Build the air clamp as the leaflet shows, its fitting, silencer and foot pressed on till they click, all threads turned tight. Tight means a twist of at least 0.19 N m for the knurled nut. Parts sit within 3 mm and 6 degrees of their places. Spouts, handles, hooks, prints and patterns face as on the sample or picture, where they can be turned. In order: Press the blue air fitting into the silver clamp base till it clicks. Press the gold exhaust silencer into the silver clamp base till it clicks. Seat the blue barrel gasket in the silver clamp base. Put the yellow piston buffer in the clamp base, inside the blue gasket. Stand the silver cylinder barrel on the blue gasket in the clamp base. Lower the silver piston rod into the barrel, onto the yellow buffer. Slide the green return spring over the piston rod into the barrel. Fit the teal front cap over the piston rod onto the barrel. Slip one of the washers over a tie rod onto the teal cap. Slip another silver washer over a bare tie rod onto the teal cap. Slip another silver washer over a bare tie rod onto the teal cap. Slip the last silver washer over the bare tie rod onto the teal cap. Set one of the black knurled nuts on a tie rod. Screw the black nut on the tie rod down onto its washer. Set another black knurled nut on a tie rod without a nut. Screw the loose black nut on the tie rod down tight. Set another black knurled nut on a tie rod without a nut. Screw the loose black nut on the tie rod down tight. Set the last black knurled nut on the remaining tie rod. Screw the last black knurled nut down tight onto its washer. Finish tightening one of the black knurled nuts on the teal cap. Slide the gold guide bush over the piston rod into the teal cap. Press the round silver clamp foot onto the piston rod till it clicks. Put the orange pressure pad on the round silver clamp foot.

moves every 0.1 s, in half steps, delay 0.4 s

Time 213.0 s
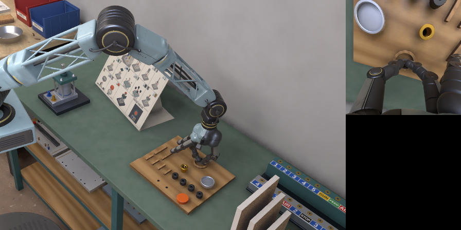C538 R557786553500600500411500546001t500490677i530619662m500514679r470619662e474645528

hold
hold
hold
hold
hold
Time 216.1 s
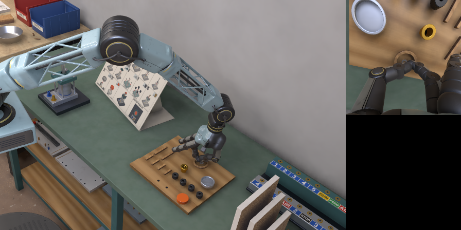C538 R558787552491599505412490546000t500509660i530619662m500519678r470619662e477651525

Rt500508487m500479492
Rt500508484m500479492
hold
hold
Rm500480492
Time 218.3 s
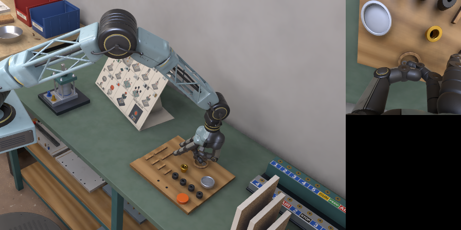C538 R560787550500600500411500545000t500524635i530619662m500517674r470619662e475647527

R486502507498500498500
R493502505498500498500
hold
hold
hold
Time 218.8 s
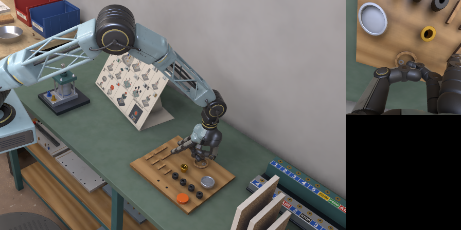C538 R557785552502600499411502545000t500524635i530619662m500517674r470619662e473644529

R500504498t500488517m500494501
Rt500488518
Rt500487517m500494501
Rt500485516m500494501
Rt500484516m500494501
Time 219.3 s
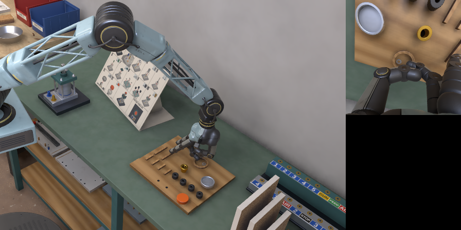C538 R556785552503600498411503545000t500524635i530619662m500517674r470619662e472642530

Rt500485514
Rt500487512m500494499
Rt500491509
Rt500494506
Rt500495505
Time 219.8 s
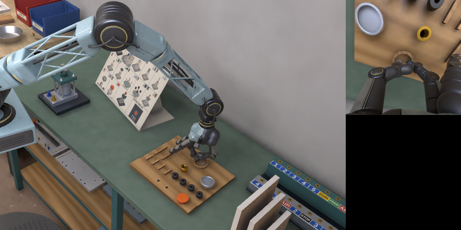C538 R556785552503600498411503545000t500507656i530619662m500516679r470619662e472642529

Rt500493507m500497499
Rt500493507
Rt500494506
R504504499502500502500t500495504
R508502500505500507500
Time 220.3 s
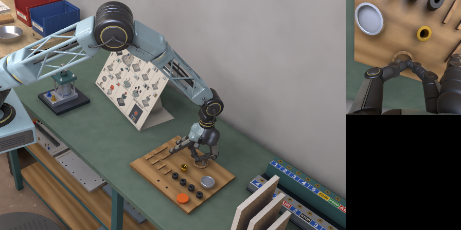C538 R556785552503600498411503545000t500496668i530619662m500513679r470619662e472642529

R510502500506500511500
R512502500507500514500
R510502500506500511500
R506506499
R504508501
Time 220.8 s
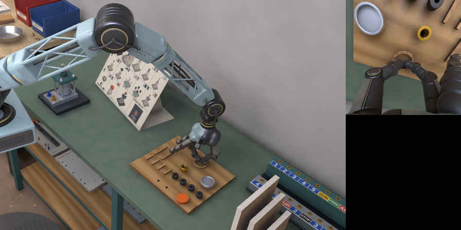C538 R556785552500600500411500546000t500488675i530619662m500511678r470619662e473643528

R502510500
R500508500
R496508499t500499501
R492508500t500498502
R490508500t500497503
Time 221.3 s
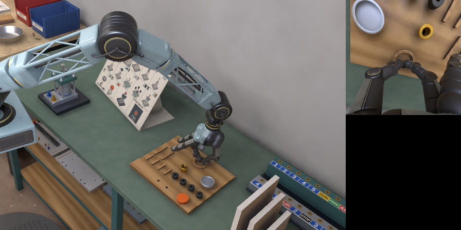C538 R557786553494600503411493545000t500488675i530619662m500511678r470619662e476648526

R490508500t500496503
R490508500t500496502
R492508498
R496504499t500497500
R502502498500500500500t500498498
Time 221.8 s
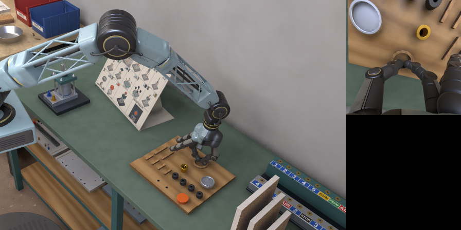C538 R556785553494600503411493545000t500487676i530619662m500511678r470619662e475647526

R507502497497500495500t500500497
R511504496495500493500t500502498
R511504498496500491500t500502500
R511504496497500493500
Rt500501501
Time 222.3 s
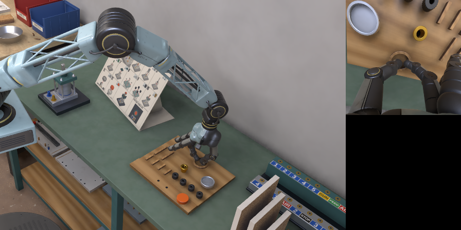C538 R555785553495600503411494545003t500485676i530619662m500511678r470619662e474645526

hold
hold
hold
R504504499500500502500
R508504500501500504500
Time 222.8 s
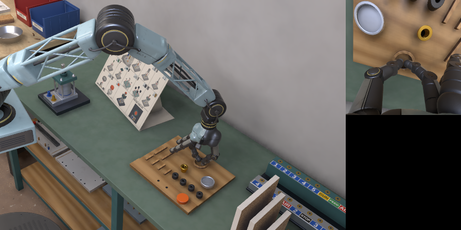C538 R556785552500600500411500545001t500487676i530619662m500511678r470619662e473644528

R508506500
R506508499502500502500
R502510498502500502500
R502510498502500502500
R502510498501500504500
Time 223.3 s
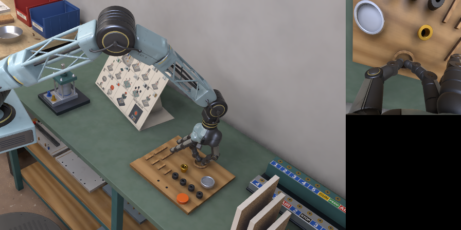C538 R557785553498600501411498545001t500487676i530619662m500511678r470619662e474645527

R502510498503500505500t500498501
R502510500503500507500t500497502
R502512500503500507500t500495502
Rt500494502
Rt500493503
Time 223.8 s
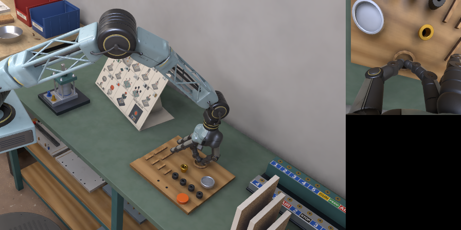C538 R557786553496600502411496545000t500488675i530619662m500511678r470619662e475647527

Rt500492503
hold
Rt500492503
Rt500497501m500491496
Rt500513493
Rt500516492m500491496
Rt500516492m500491496
